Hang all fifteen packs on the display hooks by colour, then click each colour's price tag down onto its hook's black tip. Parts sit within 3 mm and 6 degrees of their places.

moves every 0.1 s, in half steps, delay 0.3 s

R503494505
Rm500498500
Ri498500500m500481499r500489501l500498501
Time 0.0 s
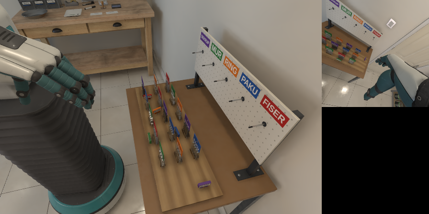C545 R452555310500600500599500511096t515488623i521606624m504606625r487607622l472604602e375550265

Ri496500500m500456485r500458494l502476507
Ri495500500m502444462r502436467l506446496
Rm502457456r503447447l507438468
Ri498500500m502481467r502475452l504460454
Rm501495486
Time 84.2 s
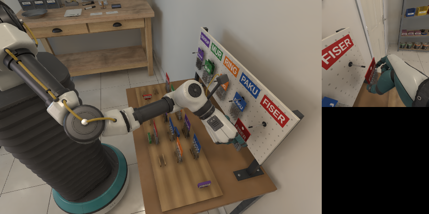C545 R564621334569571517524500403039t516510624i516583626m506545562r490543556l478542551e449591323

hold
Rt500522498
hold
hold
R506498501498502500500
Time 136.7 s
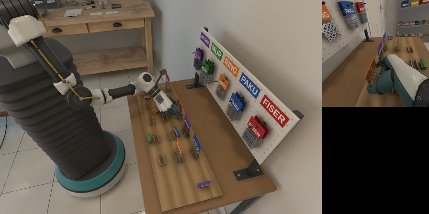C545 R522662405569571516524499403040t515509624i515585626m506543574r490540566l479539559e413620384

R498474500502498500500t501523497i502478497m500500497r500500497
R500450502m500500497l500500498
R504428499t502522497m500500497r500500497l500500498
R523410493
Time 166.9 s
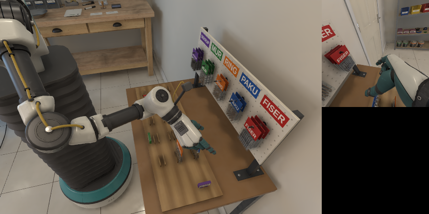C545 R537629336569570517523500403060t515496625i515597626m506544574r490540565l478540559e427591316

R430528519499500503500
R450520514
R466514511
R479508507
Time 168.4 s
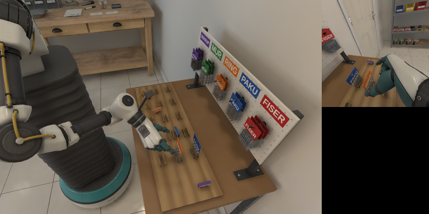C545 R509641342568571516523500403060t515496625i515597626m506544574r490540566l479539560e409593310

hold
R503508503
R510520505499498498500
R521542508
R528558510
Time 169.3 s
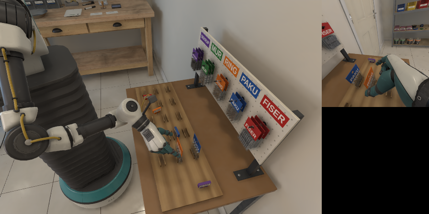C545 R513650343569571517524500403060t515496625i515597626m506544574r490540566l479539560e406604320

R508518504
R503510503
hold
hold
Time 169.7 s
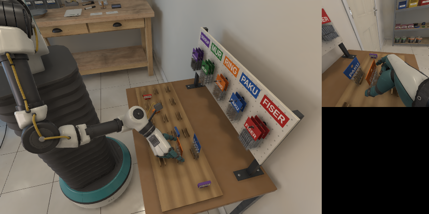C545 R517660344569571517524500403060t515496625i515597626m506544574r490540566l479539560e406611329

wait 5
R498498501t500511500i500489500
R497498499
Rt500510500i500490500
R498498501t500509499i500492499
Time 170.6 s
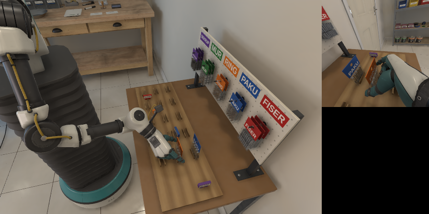C545 R518661345569571517524500403060t515496625i515597626m506544574r490540566l479539560e407612331

Rt500503500i500497500l500500499
Rt501511500i501490500m500500497r500500497l500500497
Rt501519499i502482499
R501496502t501521498i502480498m500500497
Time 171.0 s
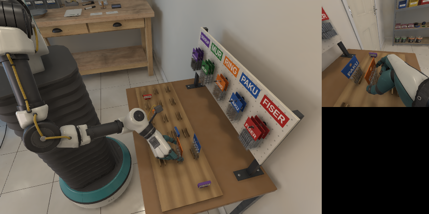C545 R517661344569571517524500403042t515507625i515585626m506544574r490540566l479539560e406612330

R501488504t501522497i502478497m500500497r500500497l501500498
R504474505i501478497m500500497l501501498
R504452505m500500497r500500497l501501498
R504432505m500500497r500500497l500500498
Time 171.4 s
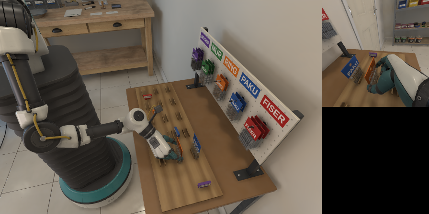C545 R517662344569571517524500403039t515510625i516583626m506544571r490540563l479540557e406612330

R506412511
R511402522m500500497r500500497l500500498
R524404543
R536416560m500500497r499501498l500501498
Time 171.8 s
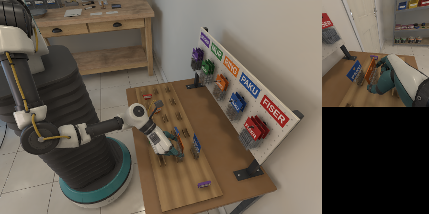C545 R518653345569570517524500403038t515510624i515583626m506544568r490540560l479540555e408609326

R546434577
R551450586
R556464593m500501499r500501499l500501499
R558470593
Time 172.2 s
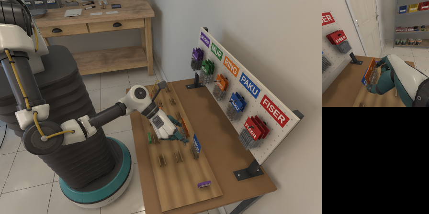C545 R522635351569570517524500403038t515510624i515583626m506544565r490540558l479540553e415606326

R558472593500500500500
R555472591r500502499
R549474585
R544478576
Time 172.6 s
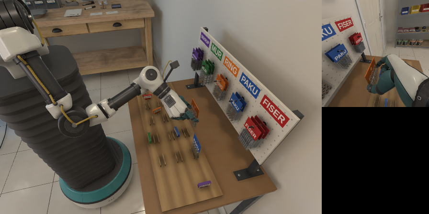C545 R533628369569571517524500403039t515510624i515583626m506545563r490542556l478542551e425617351

R535480562
R529482550
R520486536
R512490525
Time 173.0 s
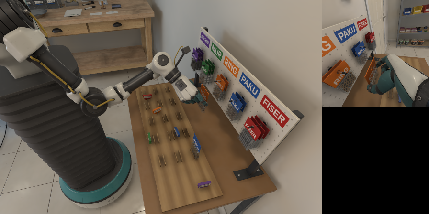C545 R544623386568571517524500403039t515510624i515583626m506545563r490543556l478542551e434616374

R505492515
R501494508
R499494504
hold
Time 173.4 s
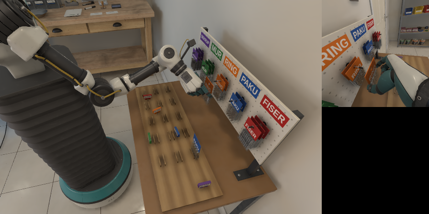C545 R549621394568571517524500403039t515510624i515583626m506545563r490543556l478542551e439613383

hold
hold
hold
hold
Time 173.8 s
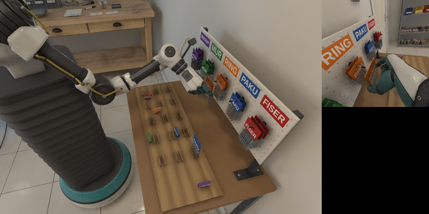C545 R550621395569571517524500403039t515510624i515583626m506545563r490543556l478542551e439613385

R496496499
hold
R496496499
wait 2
R505494503
R515494506499500498500
R521494508
R524496509
R526494508
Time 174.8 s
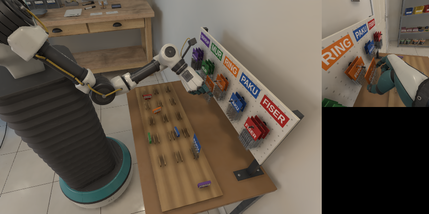C545 R550621395569571517524500403039t515510624i515583626m506545563r490543556l478542551e439613385

R523496507
R516496505
R508500504
hold
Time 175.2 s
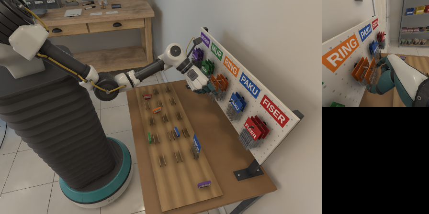C545 R556621397569570517524500403039t515510624i515583626m506545563r490543556l478542551e443610387

hold
hold
R498498501t500511499i501489499
R498500501t500499500i500499500
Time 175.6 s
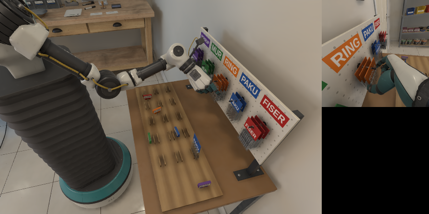C545 R558621397569570517524499403039t515510624i515583626m506545563r490543556l478542551e445608389

Rt500498500i500502500
R496496499t500496500i500504500
Rt500490500i500511500m500499503r500499502l500499501
R496496499t500487500i500514500m500499506r500496503l500500503
R487496498t500491500i500509500r500499505l500499503
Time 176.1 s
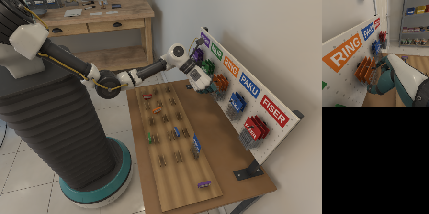C545 R558622397569570517524499403042t515508624i515584626m506545563r490543556l478542551e445608389

R473494494m500500506r500499504l501498506
R448494488m500500506r500501505
R427498477r500499505l500500503
R418508455m500500503r500499504l500500502
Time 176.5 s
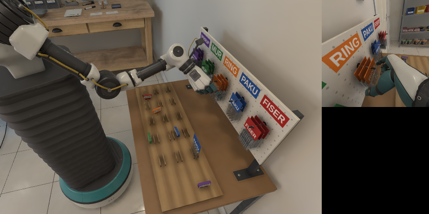C545 R557622397569570517524499403060t515496624i515599626m506544568r490540559l478541553e444608388

R423520433r500500502
R440532412r500500501
R456538403
R464542396l501500501
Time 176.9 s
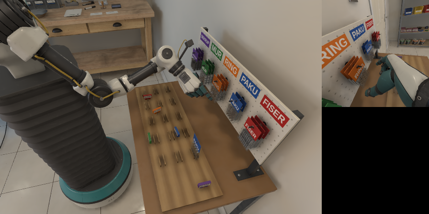C545 R545622392569570517524500403060t515496624i515597626m506544574r490540565l478540558e435615381

R466542397500502500500
R468540403
R471536411
R475530424
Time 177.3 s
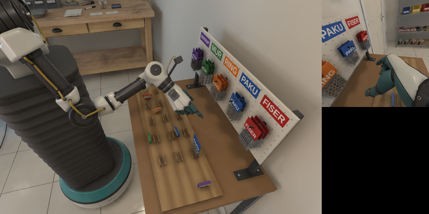C545 R535630373569570517524500403060t515496624i515597626m506544574r490540566l479539559e425618358

R480524437
R486518456
R490512470
R493506484
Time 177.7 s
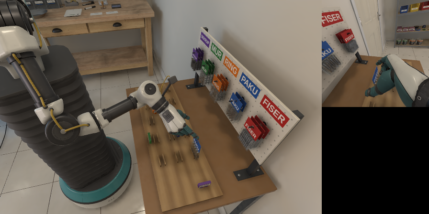C545 R530638354569570517523500403060t515496624i515597626m506544574r490540566l479539560e419612335

R495502491
hold
hold
hold
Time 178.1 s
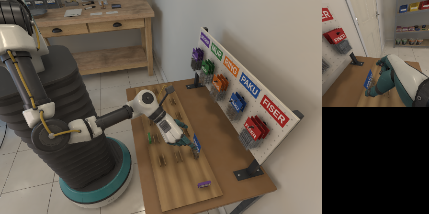C545 R527641347569570517523500403060t515496624i515597626m506544574r490540566l479539560e417607327

hold
hold
R501498504
hold
R501498504
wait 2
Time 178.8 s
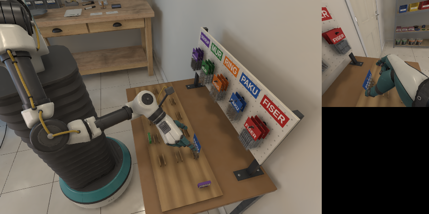C545 R527642347569570516523500403060t515496624i515597626m506544574r490540566l479539560e417607327

hold
R503506503501500502500
R510520505
R519542506
R526558508
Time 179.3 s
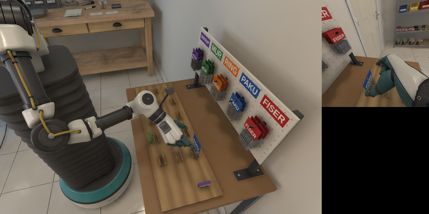C545 R527642347569570516523500403060t515496624i515597626m506544574r490540566l479539560e417607327

R527564510500498500500
R524558509
R517546507
R512532504
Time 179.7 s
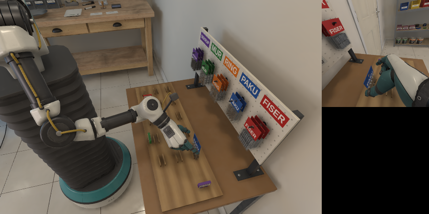C545 R532651348569571517523500403060t515496624i515597626m506544574r490540566l479539560e418611334

R505516503
R503508503
R501502502
hold
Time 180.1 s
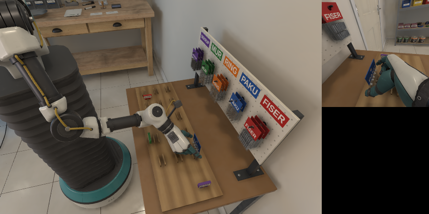C545 R535660349568571517524500403060t515496624i515597626m506544574r490540566l479539560e420615343

hold
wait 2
Rt500506500i500496500
R498498501t500512500i500490500
Ri500490500
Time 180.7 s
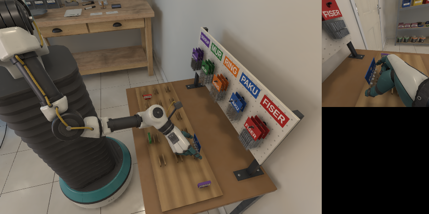C545 R536661349568571517524500403060t515496624i515597626m506544574r490540566l479539560e420616344

Rt500511500i500491500
Rt500504500i500492500
Rt500504500i500498500
hold
R499496503t501512499i501491499m500500498r500500498l500500498
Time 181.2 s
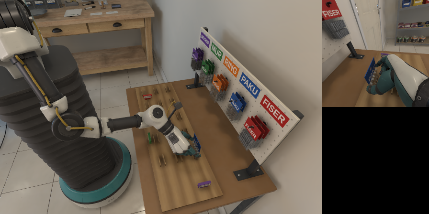C545 R535661349568571517524500403042t515508625i515587626m506544574r490540566l479539560e420616344

R499488503t501519498i502482498m500500497r500500497
R499474503t501521498i502480498m500500497l500500497
R501450504t501523497i502477497m500500497r500500497
R504430505m500500497r500500497l501500498
R515412514m500500497l501501498
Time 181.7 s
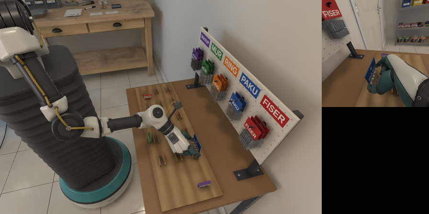C545 R535661349568571517524500403039t515511624i515585625m506544572r490540564l479540558e420615344

R530406526498502501500t502523497m500500497r500500497l501501498
R548406539m500500497l500500498
R559412546
R560424548m500500497r500501497l500500498
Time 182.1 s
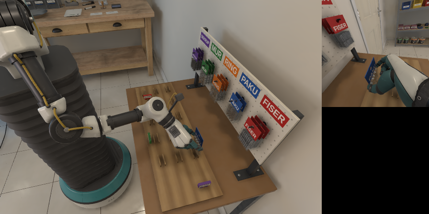C545 R537649350568571517524500403038t514511624i516584625m506544569r490540561l479540556e422613339

R554432543
R543442534
R534452527m500501498r499501499l500501499
R523464520
